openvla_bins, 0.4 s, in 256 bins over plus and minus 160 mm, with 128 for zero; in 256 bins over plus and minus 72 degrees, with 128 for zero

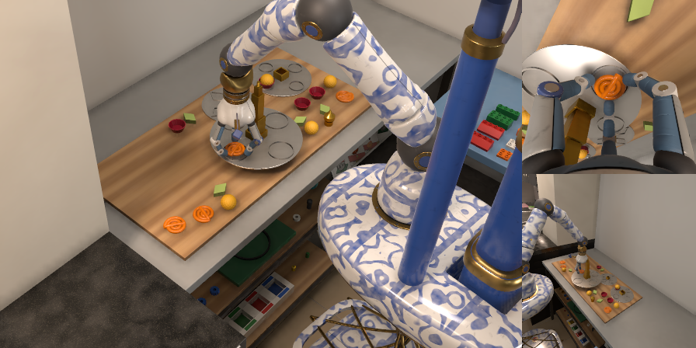R -60 -67 1657, -3 71 70, -89 -34 30, 46, tips 0 -32 146, 28 15 146, -26 15 146. Base. Camera 1188, 4 -71 -71

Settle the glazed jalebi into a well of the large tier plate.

128 128 128 128 128 128 97 128 124 128 131 131 128 125 130 128 128 128 128
